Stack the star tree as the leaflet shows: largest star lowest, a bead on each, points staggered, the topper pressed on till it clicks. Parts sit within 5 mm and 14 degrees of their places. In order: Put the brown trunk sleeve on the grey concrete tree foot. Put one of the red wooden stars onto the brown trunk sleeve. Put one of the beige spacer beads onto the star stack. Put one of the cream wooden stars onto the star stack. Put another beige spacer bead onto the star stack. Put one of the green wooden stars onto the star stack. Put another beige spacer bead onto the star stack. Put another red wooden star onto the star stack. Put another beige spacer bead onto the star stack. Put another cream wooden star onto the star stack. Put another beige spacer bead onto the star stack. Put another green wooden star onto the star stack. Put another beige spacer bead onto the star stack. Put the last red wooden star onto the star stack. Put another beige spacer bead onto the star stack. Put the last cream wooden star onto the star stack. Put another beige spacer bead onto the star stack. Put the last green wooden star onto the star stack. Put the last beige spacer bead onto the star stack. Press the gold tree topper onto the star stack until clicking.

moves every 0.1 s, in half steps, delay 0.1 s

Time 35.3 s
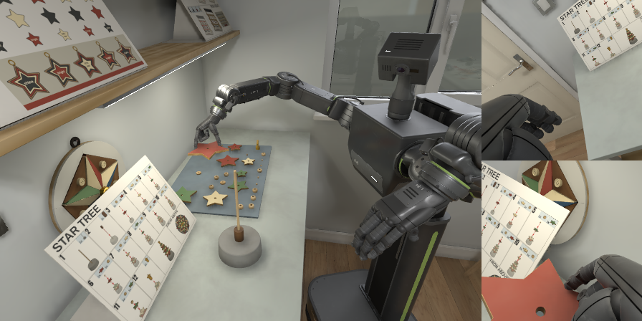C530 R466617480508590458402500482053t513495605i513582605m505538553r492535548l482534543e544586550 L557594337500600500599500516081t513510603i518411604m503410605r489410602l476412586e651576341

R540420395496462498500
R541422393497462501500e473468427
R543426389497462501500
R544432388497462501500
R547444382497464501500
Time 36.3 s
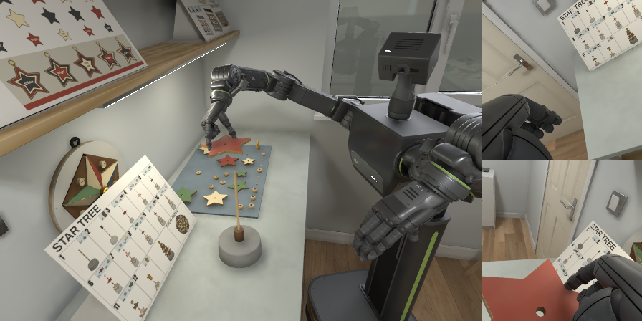C530 R486592429530589466424501435053t513495605i513582605m505538553r492535548l482534543e535576514 L557594337500600500599500516081t513510603i518411604m503410605r489410602l476412586e651576341

R527516442
R518532462
R510542481
R506542492
R503530499
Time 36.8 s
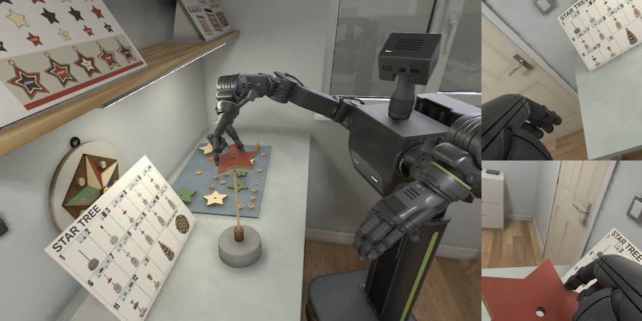C530 R490597418530589466425500434053t513495605i513582605m505538553r492535548l482534543e534577510 L558594337500600500599500516081t513510603i518411604m503410605r489410602l476412586e651576341

hold
R503504504
hold
hold
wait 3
R502498505
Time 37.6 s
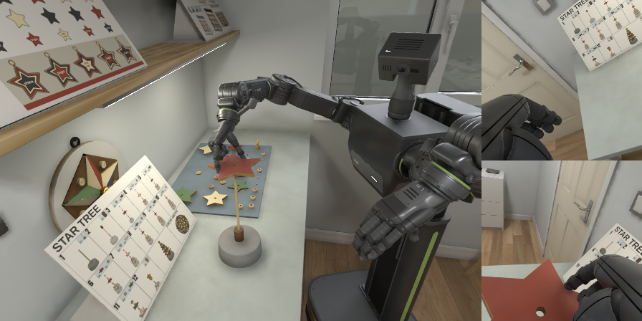C530 R490601417530589466425500434053t513495605i513582605m505538553r492535548l482534543e534578510 L558594337500600500599500516081t513510603i518411604m503410605r489410602l476412586e651576341

hold
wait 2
R503498504
R504502502504500505500
R504506502509500509500
R504510500510500510500
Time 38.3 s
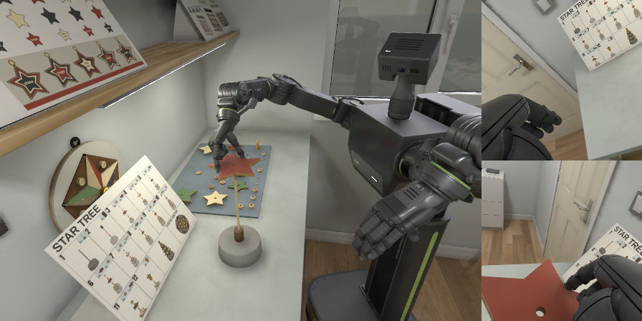C530 R490601418529590467425500434053t513495605i513582605m505538553r492535548l482534543e534578510 L557594337500600500599500516081t513510603i518411604m503410605r489410602l476412586e651576341

R504510502
R504510502
R501510503
R501508503
hold
